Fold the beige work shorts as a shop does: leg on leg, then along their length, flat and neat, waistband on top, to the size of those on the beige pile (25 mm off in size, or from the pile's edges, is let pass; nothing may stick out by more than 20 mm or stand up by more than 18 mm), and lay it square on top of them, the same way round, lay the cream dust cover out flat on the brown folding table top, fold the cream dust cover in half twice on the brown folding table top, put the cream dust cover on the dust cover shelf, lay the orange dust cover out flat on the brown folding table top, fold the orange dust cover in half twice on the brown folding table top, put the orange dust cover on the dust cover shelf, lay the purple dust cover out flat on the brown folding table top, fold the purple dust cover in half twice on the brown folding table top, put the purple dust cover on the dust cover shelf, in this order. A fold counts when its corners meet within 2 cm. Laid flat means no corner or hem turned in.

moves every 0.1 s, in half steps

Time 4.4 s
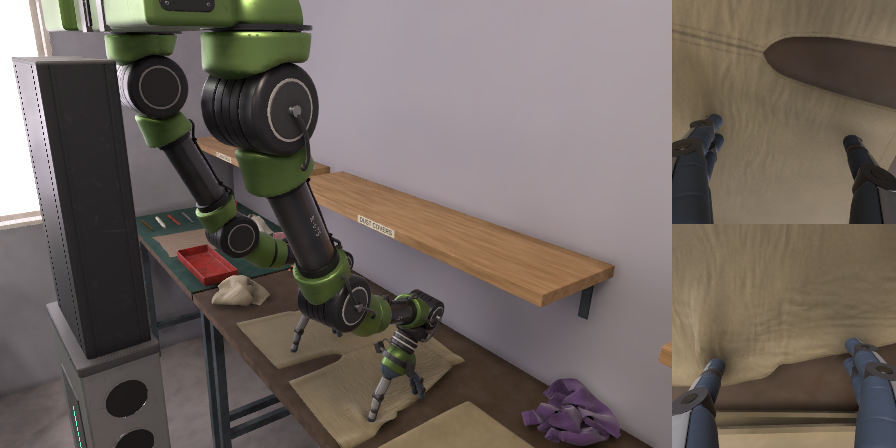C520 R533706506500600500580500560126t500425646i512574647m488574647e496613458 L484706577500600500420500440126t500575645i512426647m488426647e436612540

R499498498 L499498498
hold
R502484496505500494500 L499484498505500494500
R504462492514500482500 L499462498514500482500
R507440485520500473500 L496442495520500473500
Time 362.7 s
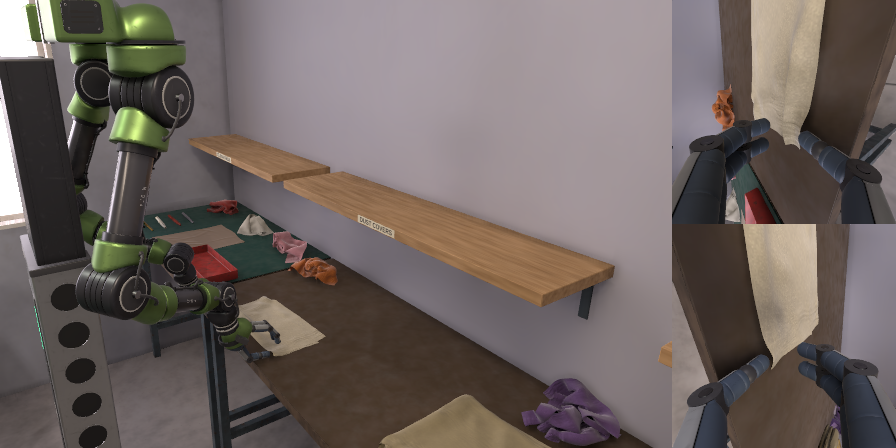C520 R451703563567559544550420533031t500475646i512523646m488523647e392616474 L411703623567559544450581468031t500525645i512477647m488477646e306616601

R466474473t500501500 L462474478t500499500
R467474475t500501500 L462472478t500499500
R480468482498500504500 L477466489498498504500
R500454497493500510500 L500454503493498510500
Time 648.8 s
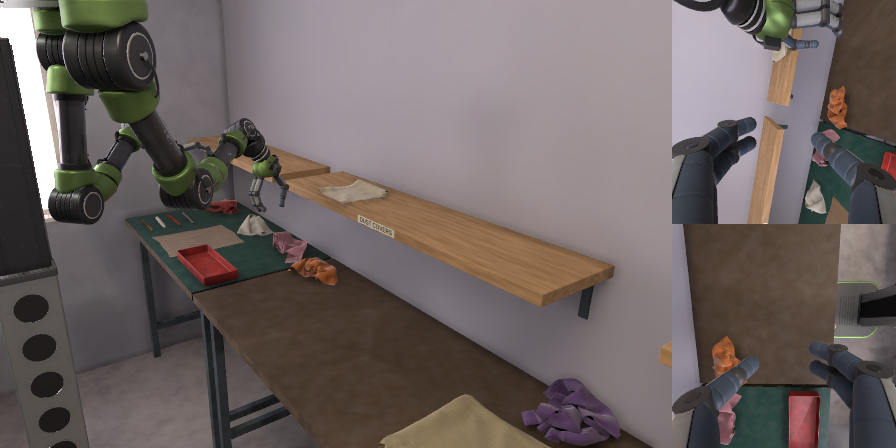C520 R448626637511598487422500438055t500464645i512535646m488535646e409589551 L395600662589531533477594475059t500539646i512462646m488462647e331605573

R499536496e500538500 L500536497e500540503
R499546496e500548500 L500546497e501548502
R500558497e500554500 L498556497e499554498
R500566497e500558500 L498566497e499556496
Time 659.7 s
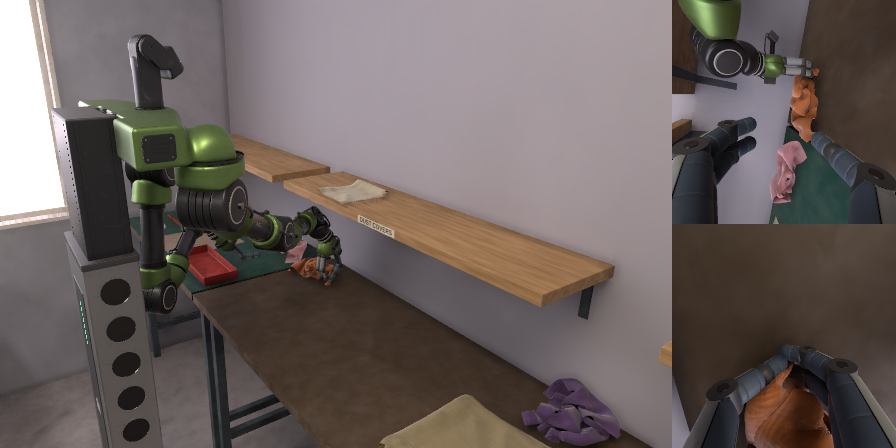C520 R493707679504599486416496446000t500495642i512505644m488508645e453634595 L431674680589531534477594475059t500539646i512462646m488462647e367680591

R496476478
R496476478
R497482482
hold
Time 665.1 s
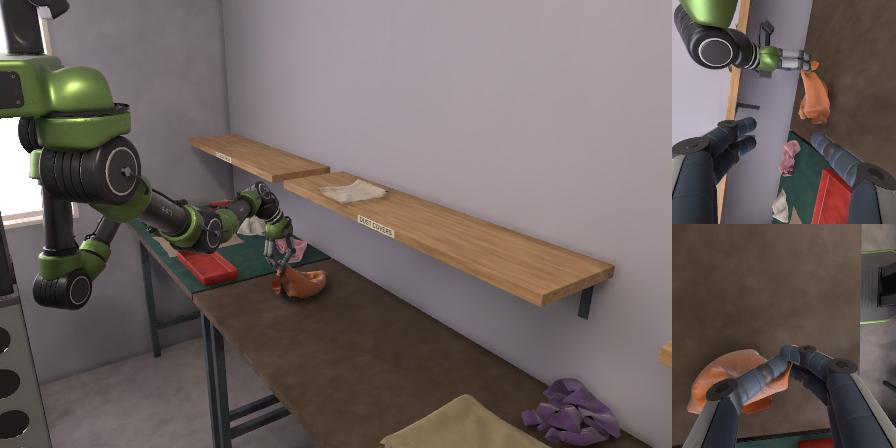C520 R455670626504599486416496446000t500495642i512505644m488508645e415611540 L393641630589531533477594475059t500539646i512462646m488462647e329650542

R499442498e501438502 L499442498e500442500
R499438498e501440502 L499438496e500442503
R499440496e501440502 L499440496e501444502
R499440496e501440502 L499442496e501444502
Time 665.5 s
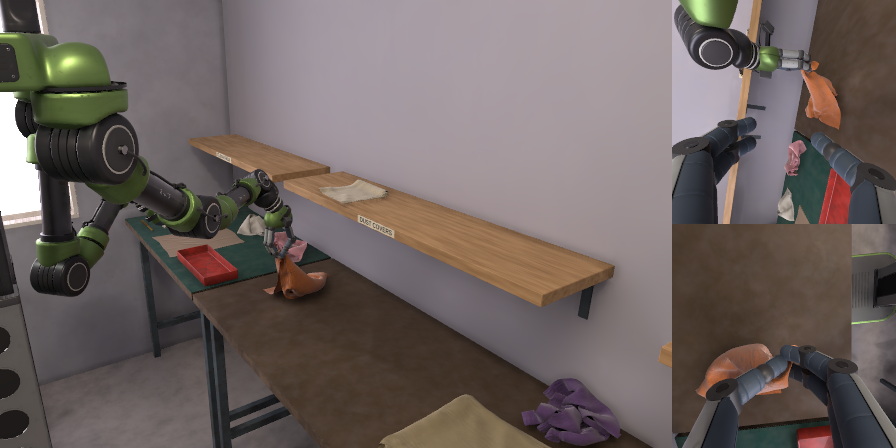C520 R455660626504599486416496446000t500495642i512505644m488508645e415602540 L393632630589531533477594475059t500539646i512462646m488462647e329641542

R499442496e501440502 L500442497e501444502
R500442497e501440502 L500442497e501442502
R500444497e501440502 L500442497e500442500
R500448497e501438502 L498450497e499442496
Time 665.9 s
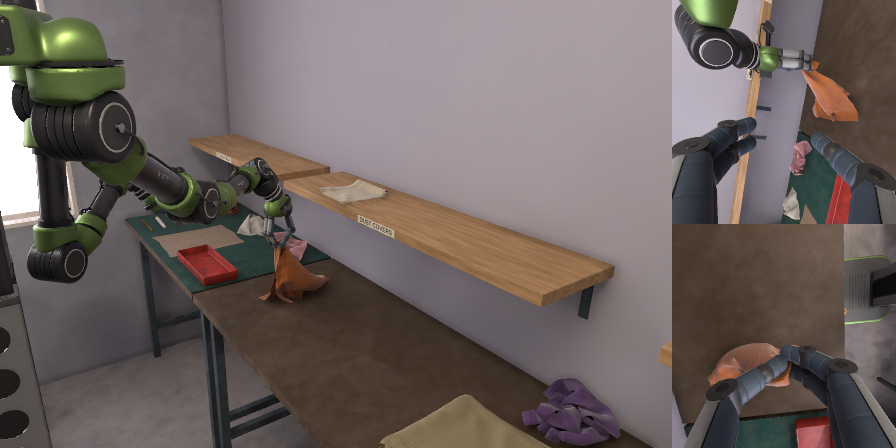C520 R455652626504599486416496446000t500495642i512505644m488508645e415593540 L393623630589531533477594475059t500539646i512462646m488462647e329632542

R499458496e501444502 L498460497e498448494
R498472497e501460502 L498474497e499464496
hold
hold
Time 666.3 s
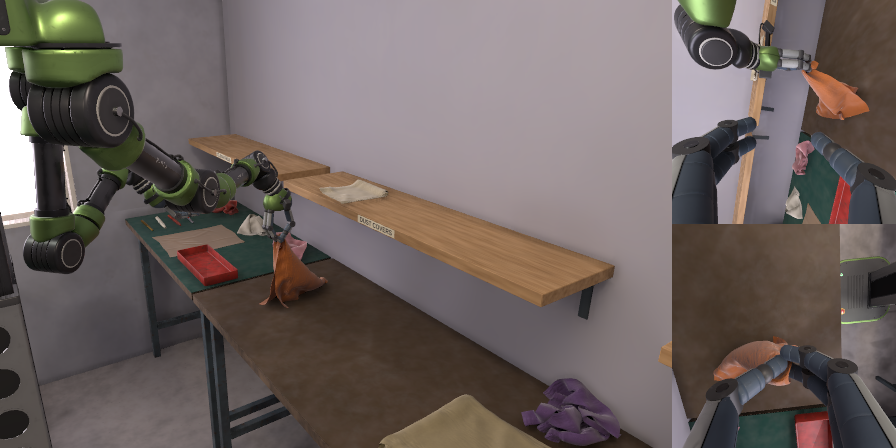C520 R455648626504599486416496446000t500495642i512505644m488508645e415587540 L393619630589531533477594475059t500539646i512462646m488462647e329625541

hold
L500496497
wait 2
R491496509512510503500
R482494523523522508500
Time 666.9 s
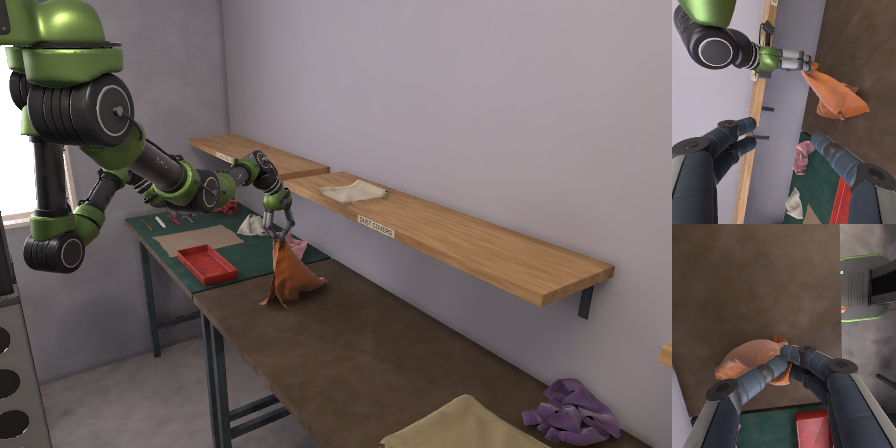C520 R455648627503599489415497448000t500495642i512505644m488508645e414587540 L393619630589531533477594475059t500539646i512462646m488462647e329625541

R473490534533530511500
R471486538537534513500
R472484540537536513500
R473482542538536515500
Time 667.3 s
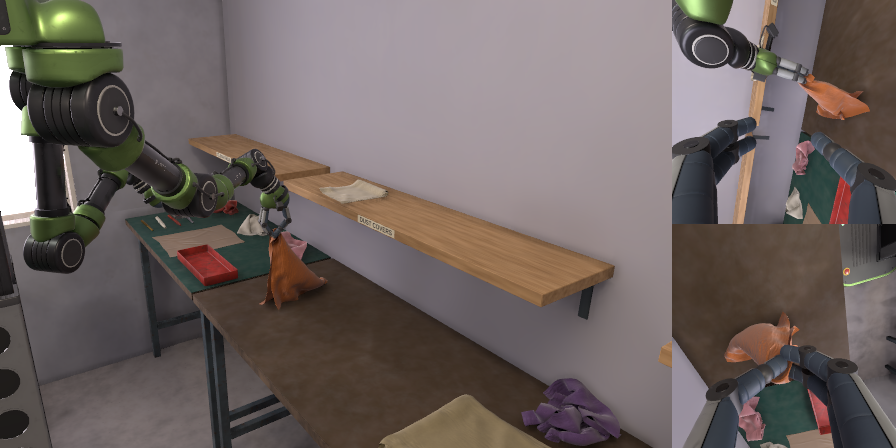C520 R450646633496600508407499464000t500495642i512505644m488508645e413589539 L393619630589531533477594475059t500539646i512462646m488462647e329625541

R475480540538536515500
R477478539538534515500
R478474538538534515500
R481470538539534516500
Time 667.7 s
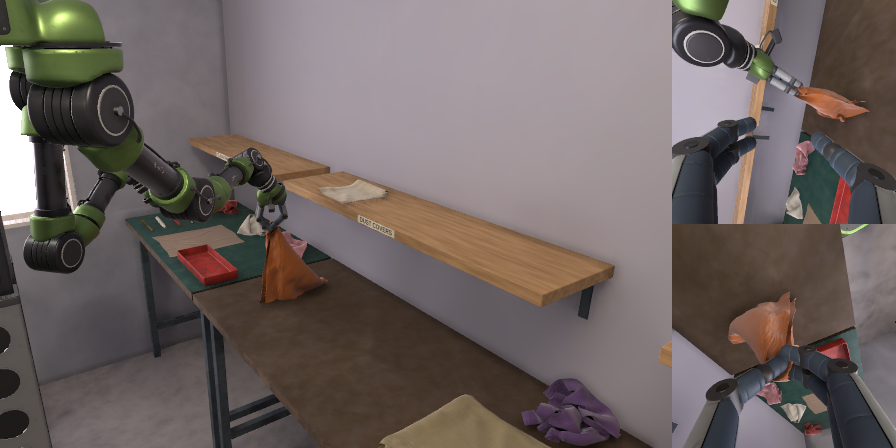C520 R447643641492595529402497482000t500495642i512505644m488508645e412591537 L393619630589531533477594475059t500539646i512462646m488462647e329625541

R481468538539534516500
R483468537538534519500
R483466535538534519500
R485462533538534519500
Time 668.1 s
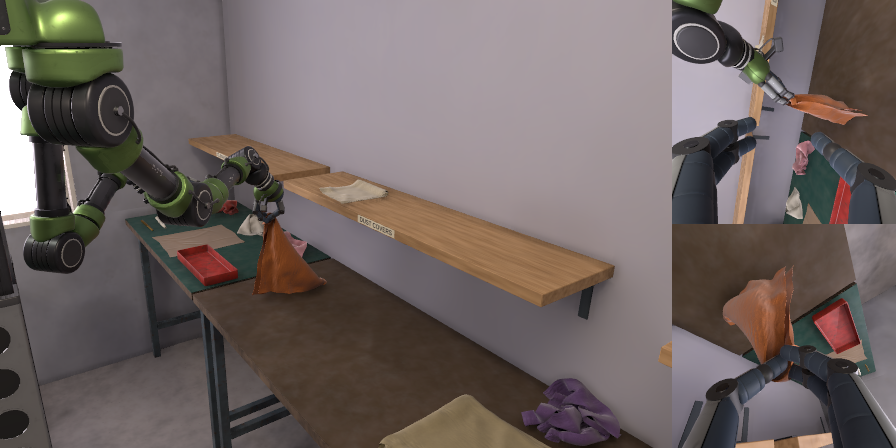C520 R444638648491586550401490499000t500495642i512505644m488508645e411593536 L393619630589531533477594475059t500539646i512462646m488462647e329625541

R488460531538532519500
R488458528538532519500
R490456527537532520500
R490454524537532520500
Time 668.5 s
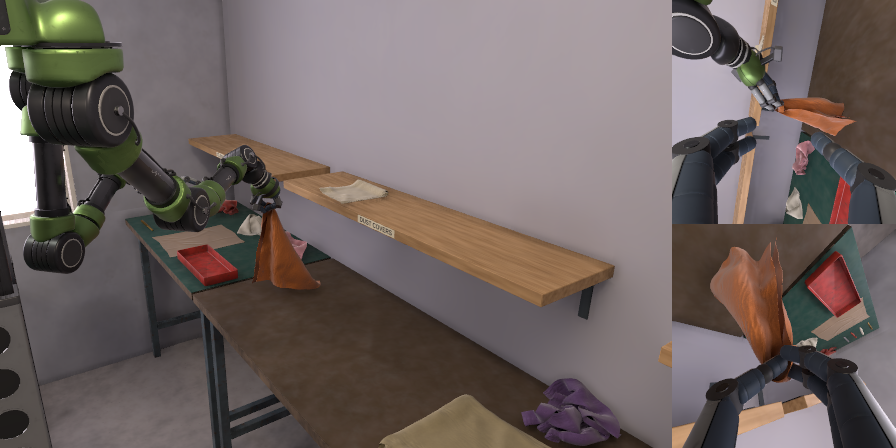C520 R442631653493573568403478513000t500495642i512505644m488508645e410596534 L393619630589531533477594475059t500539646i512462646m488462647e329625541

R494452522538532522500
R494452519538532522500
R497450517538530522500
R499448516538530525500
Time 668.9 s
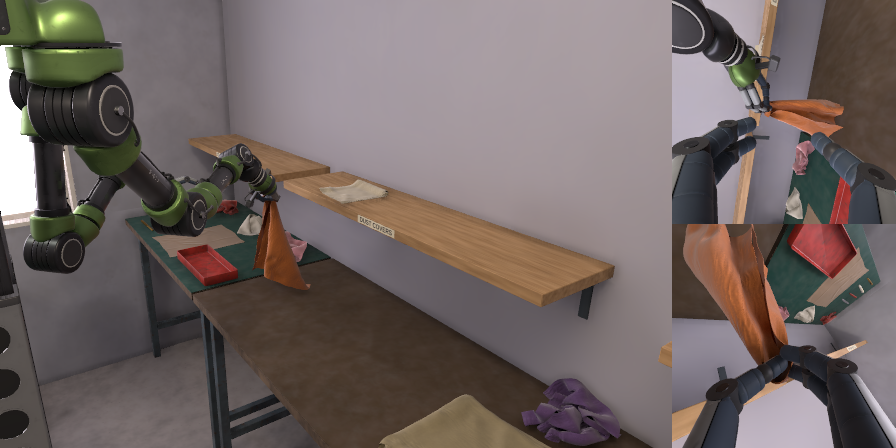C520 R442624657498558582410463523000t500495642i512505644m488508645e408598532 L393619630589531533477594475059t500539646i512462646m488462647e329625541

R499448513538530525500
R499448508538530525500
R501448504538530525500
R502446503538528525500
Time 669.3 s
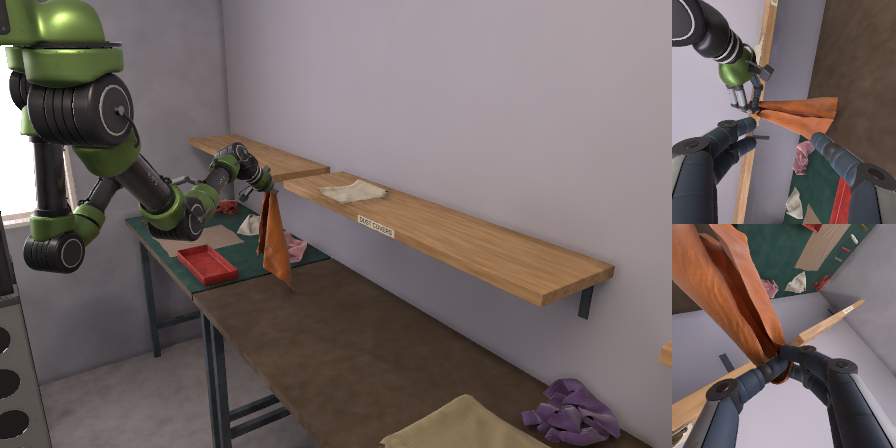C520 R442615659506540591420446528000t500495642i512505644m488508645e407600530 L393619630589531533477594475059t500539646i512462646m488462647e329625541

R504446499538528525500
R505448496537528527500
R505448494537528527500
R507448493537528527500
